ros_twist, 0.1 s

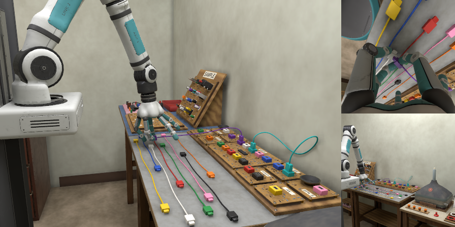R 429 148 39, 11 -3 -99, 94 -32 11, 158, tips 0 -37 147, 11 -1 141, 69 95 129, -69 95 129, -10 0 141. Base. Camera 237 -888 373, 24 95 -22, 97 -24 0

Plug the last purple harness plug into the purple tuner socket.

twist: {linear: {x: 0.055, y: -0.015, z: 0.001}, angular: {x: 0.00, y: 0.00, z: 0.00}}
gripper: {position: 0.158}
thumb: {thumb_x: 0.000, thumb_y: 0.000, thumb_z: 0.000}
index: {index_x: 0.000, index_y: 0.000, index_z: 0.000}
middle: {middle_x: 0.000, middle_y: 0.000, middle_z: 0.000}
ring: {ring_x: 0.000, ring_y: 0.000, ring_z: 0.000}
little: {little_x: 0.000, little_y: 0.000, little_z: 0.000}
cmd_vel: {linear: {x: 0.000, y: 0.000}, angular: {z: 0.00}}
